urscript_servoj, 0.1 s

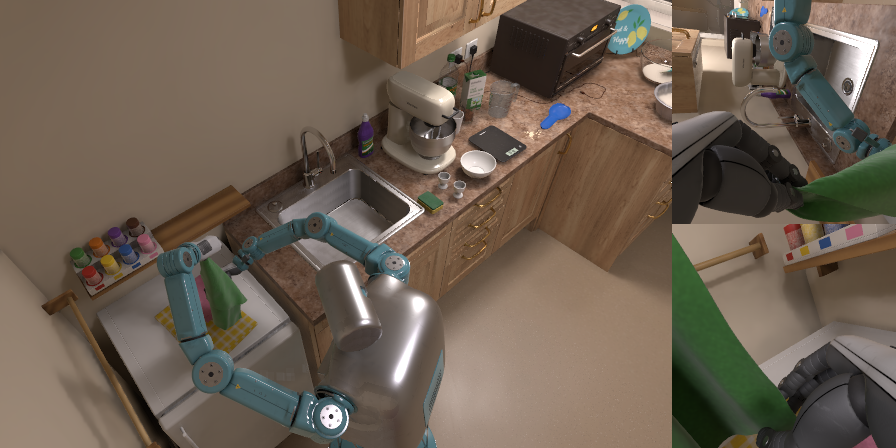R joints 99 22 -126 54 24 35 145, 648 -42 980, -24 85 -47, 96 27 0, 22, tips 16 29 123, 21 66 125, 4 67 125. L joints 118 11 -63 56 109 -76 -75, 581 -23 1312, 61 -28 -75, 41 91 0, 0, tips 15 -45 125, 25 -50 126, 4 -51 126. Torso joints 291. Base. Camera -193 579 2399, 32 -58 -75, -91 -41 -6
servoj([1.7295, 0.3803, -2.2025, 0.9507, 0.4166, 0.6189, 2.5296]) # right
rq_move(197) # right
set_thumb([0.016, 0.029, 0.123]) # right
set_index([0.021, 0.066, 0.125]) # right
set_middle([0.004, 0.067, 0.125]) # right
servoj([2.0551, 0.1957, -1.1019, 0.9793, 1.9105, -1.3178, -1.3101]) # left
rq_move(255) # left
set_thumb([0.015, -0.045, 0.125]) # left
set_index([0.025, -0.050, 0.126]) # left
set_middle([0.004, -0.051, 0.126]) # left
set_torso([0.291])
set_base([0.000, 0.000, 0.0000])

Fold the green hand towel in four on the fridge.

servoj([1.7237, 0.3792, -2.1952, 0.9585, 0.4191, 0.6086, 2.5213]) # right
rq_move(175) # right
set_thumb([0.016, 0.024, 0.125]) # right
set_index([0.021, 0.068, 0.125]) # right
set_middle([0.004, 0.070, 0.125]) # right
set_thumb([0.017, -0.065, 0.116]) # left
set_index([0.020, -0.036, 0.119]) # left
set_middle([0.004, -0.044, 0.121]) # left
